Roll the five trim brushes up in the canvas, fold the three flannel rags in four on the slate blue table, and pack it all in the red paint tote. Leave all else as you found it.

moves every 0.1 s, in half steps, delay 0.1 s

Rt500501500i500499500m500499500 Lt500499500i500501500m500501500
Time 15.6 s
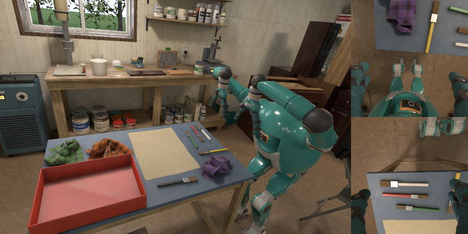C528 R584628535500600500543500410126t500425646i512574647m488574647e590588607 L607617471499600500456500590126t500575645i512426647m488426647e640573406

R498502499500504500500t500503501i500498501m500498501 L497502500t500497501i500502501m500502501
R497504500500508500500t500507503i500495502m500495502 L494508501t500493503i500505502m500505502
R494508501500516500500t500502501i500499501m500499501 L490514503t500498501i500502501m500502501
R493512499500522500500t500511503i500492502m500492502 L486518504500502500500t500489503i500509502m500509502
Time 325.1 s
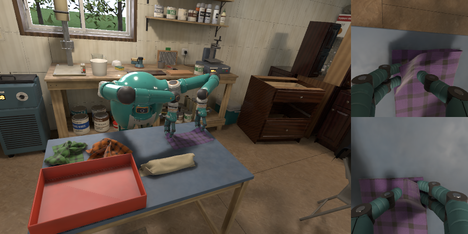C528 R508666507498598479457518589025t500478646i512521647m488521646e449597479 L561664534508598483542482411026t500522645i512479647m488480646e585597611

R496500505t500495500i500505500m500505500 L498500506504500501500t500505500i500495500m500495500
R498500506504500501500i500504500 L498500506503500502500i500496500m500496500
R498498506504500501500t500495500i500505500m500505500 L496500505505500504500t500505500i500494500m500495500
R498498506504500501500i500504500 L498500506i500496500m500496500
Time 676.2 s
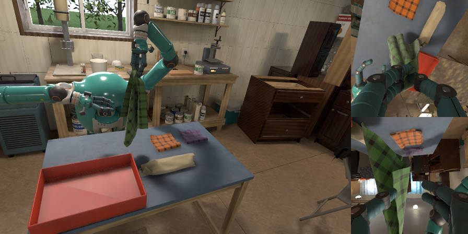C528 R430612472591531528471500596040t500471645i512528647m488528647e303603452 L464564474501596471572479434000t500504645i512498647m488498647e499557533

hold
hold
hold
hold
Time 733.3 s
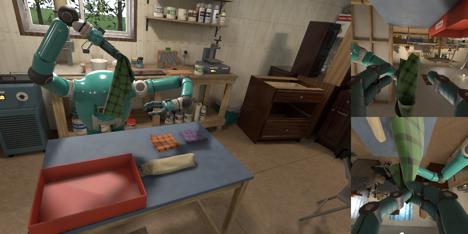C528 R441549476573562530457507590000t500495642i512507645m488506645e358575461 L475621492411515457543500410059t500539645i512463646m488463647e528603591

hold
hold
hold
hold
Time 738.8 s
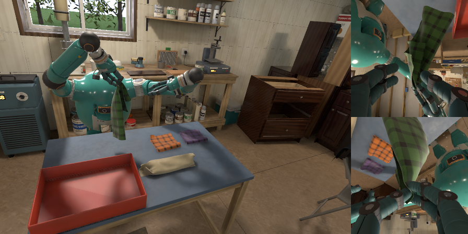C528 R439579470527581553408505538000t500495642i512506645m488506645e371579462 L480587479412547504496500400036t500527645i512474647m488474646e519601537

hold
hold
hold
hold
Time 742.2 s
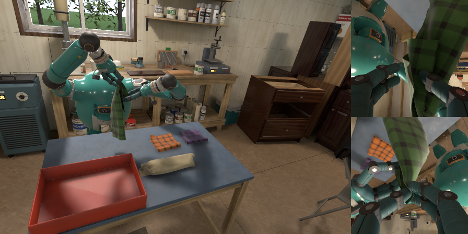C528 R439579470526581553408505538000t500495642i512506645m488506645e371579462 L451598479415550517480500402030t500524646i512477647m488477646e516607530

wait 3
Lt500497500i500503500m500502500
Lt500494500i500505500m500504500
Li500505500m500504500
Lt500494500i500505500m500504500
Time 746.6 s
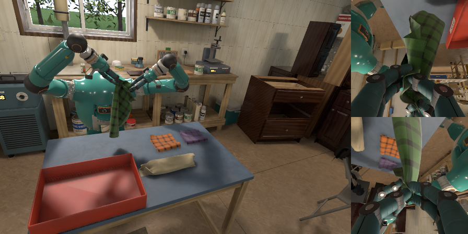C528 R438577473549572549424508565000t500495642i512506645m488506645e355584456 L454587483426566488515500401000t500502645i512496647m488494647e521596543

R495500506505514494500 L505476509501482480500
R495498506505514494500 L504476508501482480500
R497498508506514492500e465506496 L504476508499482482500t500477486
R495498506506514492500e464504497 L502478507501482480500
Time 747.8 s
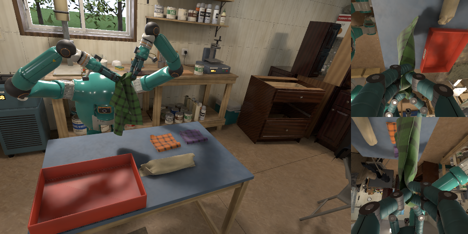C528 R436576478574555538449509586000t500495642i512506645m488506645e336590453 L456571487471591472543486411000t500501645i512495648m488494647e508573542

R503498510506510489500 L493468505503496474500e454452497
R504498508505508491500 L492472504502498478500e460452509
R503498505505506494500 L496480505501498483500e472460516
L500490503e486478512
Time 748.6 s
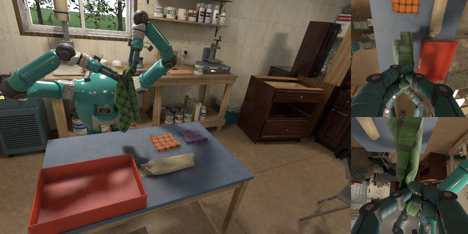C528 R437575479581547535457508590000t500495642i512506645m488506645e330592453 L455564488490596473542479412000t500501645i512495648m488494648e497560542

hold
hold
hold
hold
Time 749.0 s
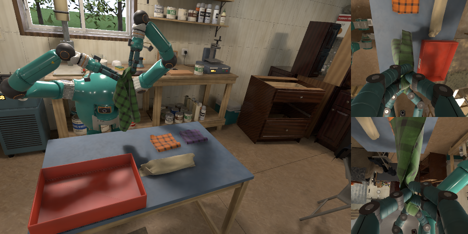C528 R437575480581547535456508590000t500495642i512506645m488506645e330592453 L455564488490596473542479412000t500501645i512495648m488494648e497560542

hold
hold
hold
hold
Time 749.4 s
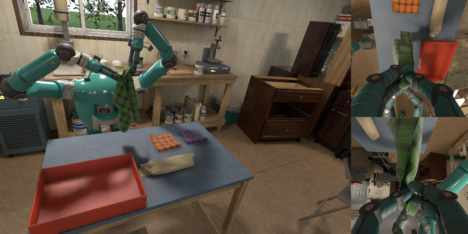C528 R437575480581547535456508590000t500495642i512506645m488506645e330592453 L455564488490596473542479412000t500501645i512495648m488494648e497560542

Rt500512494i500489495m500489495
Rt500509496i500491496m500492496
Rt500508497i500492497m500492497
R498500499t500503499i500496498m500497498
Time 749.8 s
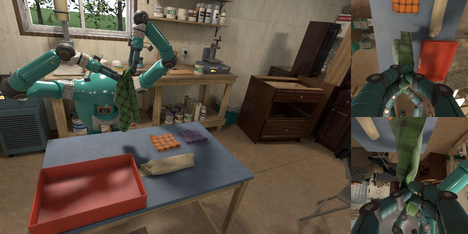C528 R437575480581547535456508590000t500495642i512507645m488506645e330592453 L455564488490596473542479412000t500501645i512495648m488494648e497560542

Rt500494502i500504501m500505501
R497500498t500490503i500508501m500508501
R497500498t500487503i500510501m500509501
R496500499m500507501
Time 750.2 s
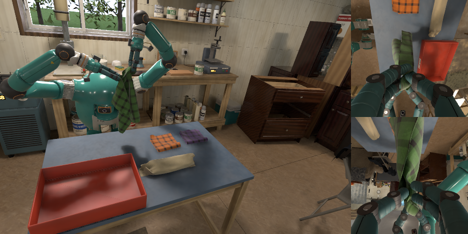C528 R437575479581547535456508590010t500486645i512513646m488513646e330592453 L455564488490596473542479412000t500501645i512495648m488494648e497560542

R492500497t500494500i500506500m500505500
R483500492501500498500t500496500i500504500m500505500
R474500487t500495500i500505500m500506500
R467500484502500497500i500505500e465510506
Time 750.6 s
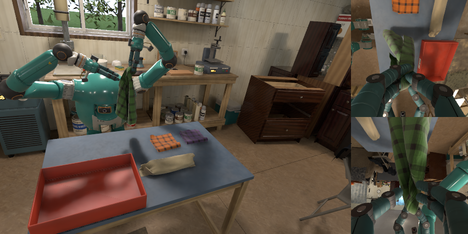C528 R433575477582546535457508590024t500479646i512520647m488520646e327593453 L455564488490596473542479412000t500501645i512495648m488494648e497560542

R464504484t500495500i500506500m500505500e461510507
R462508483502500497500m500504500e461514507 L501500498500498500500
R462516483504500498500t500497500i500503500 L502500497500496500500
R467528484504500498500m500502500 L504500495500494500500
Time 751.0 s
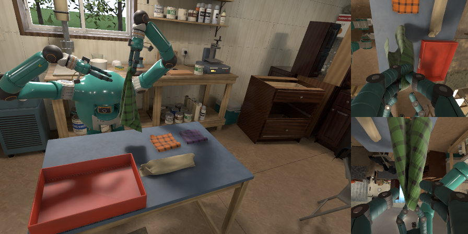C528 R427576474582544536457507590033t500474646i512525647m488525647e320595454 L456564488490596472543479412000t500501645i512495648m488494648e497560542

R471538485505500497500 L505500494500494500500
R474544487505498497500 L505500494500494500500
R476548489505498497500 L505500494501494498500
R480550489504500495500e460526515 L505500494501494498500
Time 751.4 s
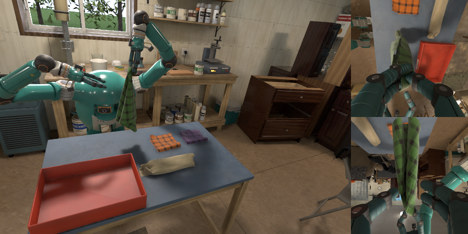C528 R420585471583541538457505590035t500473646i512526647m488526647e312602456 L457564487491596472547479414000t500501645i512495648m488494648e497560542

R483552492505500497500e458522518 L505500494500494500500
R488552496505500497500 L505500494500492500500
R497552498505500497500 L506500492500492500500
R504552501505500497500 L506500492500494500500
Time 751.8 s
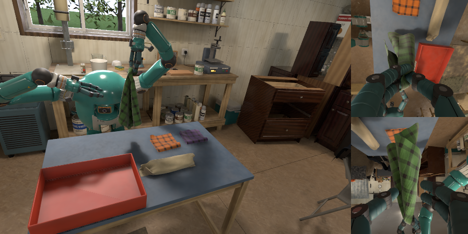C528 R417596470585537539457503590035t500473646i512526647m488526647e303607459 L458564485493596472551479417000t500501645i512495648m488494648e497560542

R510554503505500497500 L505500494500494500500
R513552506504500495500 L505500494500492500500
R511548506504498495500e497522500 L505500494
R509538505504500498500 L504500495500496500500
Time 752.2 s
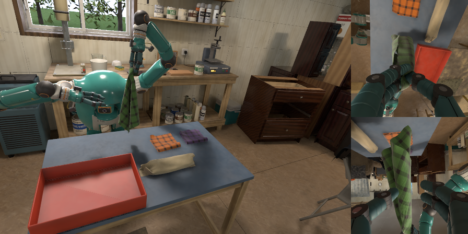C528 R419607471586532540457501590035t500473646i512526647m488526647e301614459 L459564484494596472556479419000t500501645i512495648m488494648e496560541

R506526502503500500500 L502500497500496500500
hold
R500504500
R500500500
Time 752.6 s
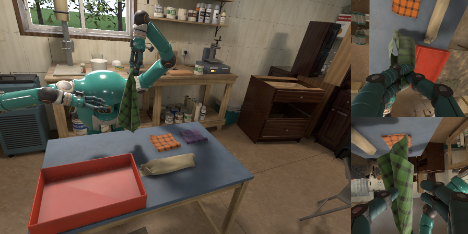C528 R420612471586531541457500590035t500473646i512526647m488526647e301616459 L459564483495596472557479420000t500501645i512495648m488494648e496560541

hold
hold
hold
hold
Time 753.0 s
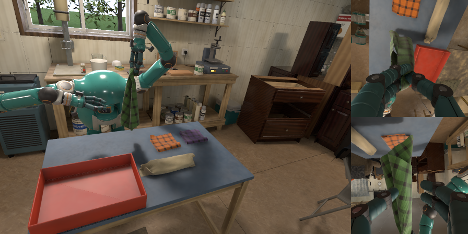C528 R420612471586531541457500590035t500473646i512526647m488526647e301616459 L459564483495596472557479420000t500501645i512495648m488494648e496560541

hold
hold
hold
hold
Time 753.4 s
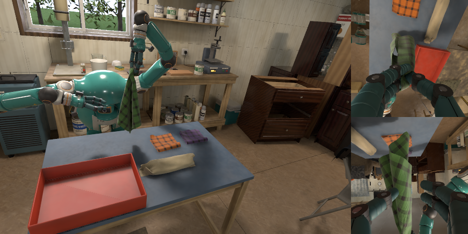C528 R420612471586531541457500590035t500473646i512526647m488526647e301616459 L459564483495596472557479420000t500501645i512495648m488494648e496560541

hold
hold
hold
hold
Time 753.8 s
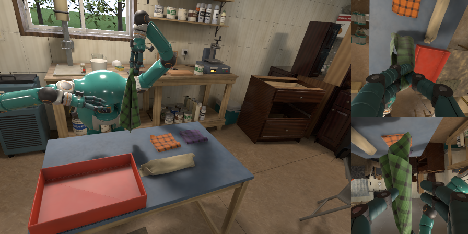C528 R420612471586531541457500590035t500473646i512526647m488526647e301616459 L459564483495596472557479420000t500501645i512495648m488494648e496560541

hold
hold
hold
hold
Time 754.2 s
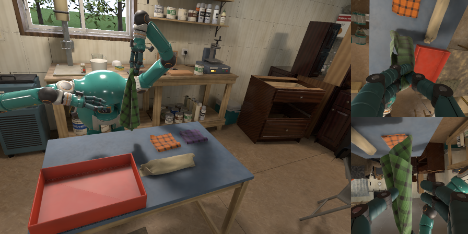C528 R420612471586531541457500590035t500473646i512526647m488526647e301616459 L459564483495596472557479420000t500501645i512495648m488494648e496560541

hold
hold
hold
hold
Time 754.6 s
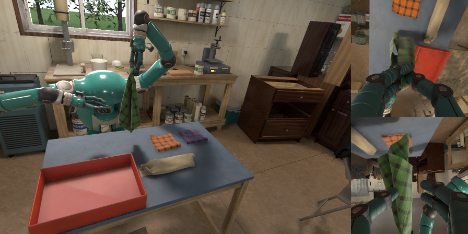C528 R420612471586531541457500590035t500473646i512526647m488526647e301616459 L459564483495596472557479420000t500501645i512495648m488494648e496560541

hold
hold
hold
hold
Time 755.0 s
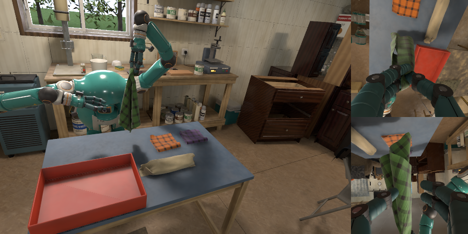C528 R420612471586531541457500590035t500473646i512526647m488526647e301616459 L459564483495596472557479420000t500501645i512495648m488494648e496560541

hold
hold
hold
hold
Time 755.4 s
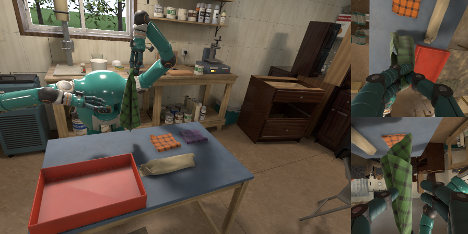C528 R420612471586531541457500590035t500473646i512526647m488526647e301616459 L459564483495596472557479420000t500501645i512495648m488494648e496560541

hold
hold
hold
hold
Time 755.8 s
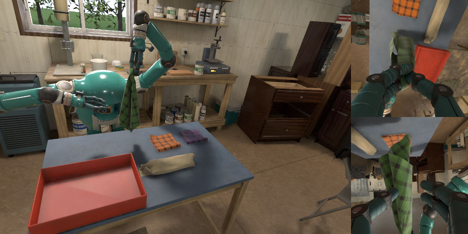C528 R420612471586531541457500590035t500473646i512526647m488526647e301616459 L459564483495596472557479420000t500501645i512495648m488494648e496560541

hold
hold
hold
hold
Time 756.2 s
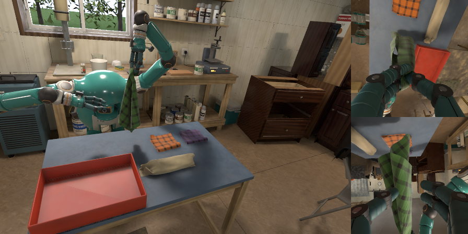C528 R420612471586531541457500590035t500473646i512526647m488526647e301616459 L459564483495596472557479420000t500501645i512495648m488494648e496560541

hold
hold
hold
hold
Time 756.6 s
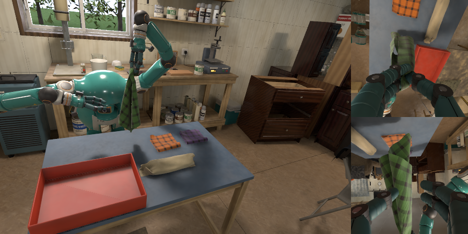C528 R420612471586531541457500590035t500473646i512526647m488526647e301616459 L459564483495596472557479420000t500501645i512495648m488494648e496560541

hold
hold
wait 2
R504500501500504500500 L503502500499496502500
R509502502500506500500 L505502497500490503500
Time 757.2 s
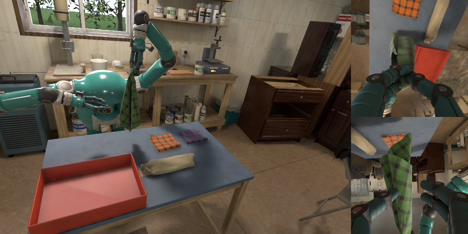C528 R421612471586531541457500590035t500473646i512526647m488526647e301616459 L459564483495596472557479421000t500501645i512495648m488494648e496560541

R513504500500510503500 L508502493501484506500
R516504500499514504500 L506502492499480507500
R517504501499514504500 L509502492499478507500
R519502502499514504500 L511502493499478507500
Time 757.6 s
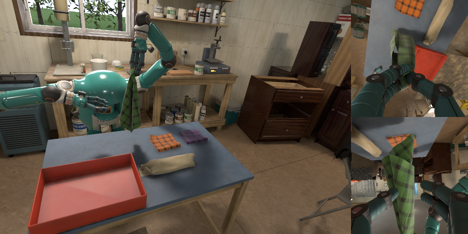C528 R424612471588533533465499594035t500473646i512526647m488526647e301613459 L461564482494595471569482430000t500501645i512495648m488494648e497560541

R519504502499516504500 L509502492499478507500
R519504502499516504500 L509504492499478507500
R516504502499514504500 L508502493499478507500
R516502502499514504500 L508502493499478507500
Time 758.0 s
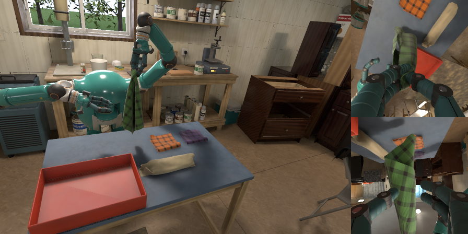C528 R428613472590536524475499597035t500473646i512526647m488526647e302610459 L463565480494595469579486440000t500501645i512495648m488494647e497560542

R517502501499514504500e510470500 L508502493499478507500e501496508
R518504504499514504500m500499500 L509502492499478507500
R516504505499516504500 L508502493499480507500
R516504505499514504500 L505502494499480507500
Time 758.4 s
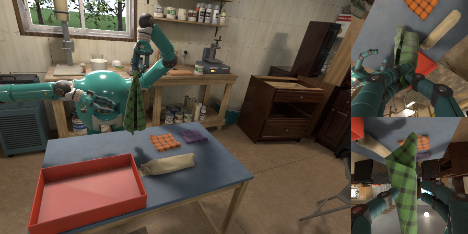C528 R432614472591539513487499599035t500473646i512526647m488525647e305603459 L465565478493594468589491456000t500501645i512495648m488495647e498560543

R518502504499514504500 L506504492499478507500
R516502505499514504500 L506502492499478507500
R515504507499516504500 L506502492499478507500
R515504507499516504500 L505502494498478506500
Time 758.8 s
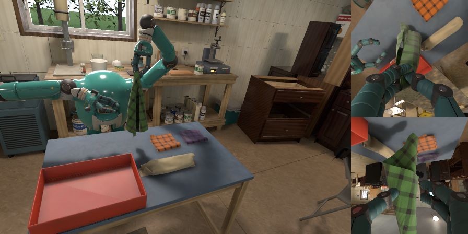C528 R435615473591542504495500600035t500473646i512526647m488525647e308600458 L466566477493594467595496469000t500501645i512495648m488495647e498560543

R515504507499516504500 L507502495499478507500
R515502507500516503500e527486491 L507502495499478507500
R515502507502518501500 L506502492499478507500
R517502508502520501500 L505502494499480507500
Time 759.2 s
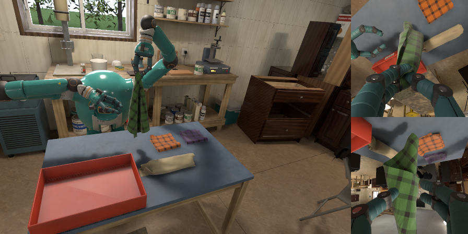C528 R438615474589544494507500600035t500473646i512526647m488525647e314598456 L467567476494594465599500485000t500501645i512495648m488495647e499561544

R515504510500520503500 L505502494499480507500
R515504510499520502500 L505502494501478508500
R515502510500520500500 L505502494501478508500
R514502508502520501500 L504502495499478507500
